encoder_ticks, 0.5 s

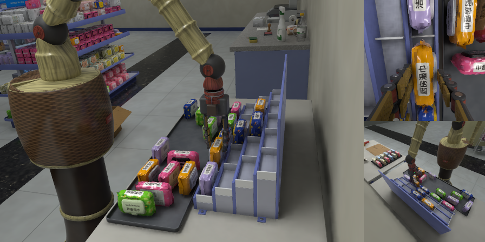R joints 15 46 24 75 1 34 83, 669 -164 127, 0 1 -100, -99 13 0, 44. Torso joints 406. Base. Camera 779 -1194 678, -20 89 -40, 98 17 -10
2215,2575,2324,2903,2055,2438,2987,44,406,0,0,2048

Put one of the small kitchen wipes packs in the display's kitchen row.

2215,2596,2330,2891,2055,2420,2986,41,406,0,0,2048
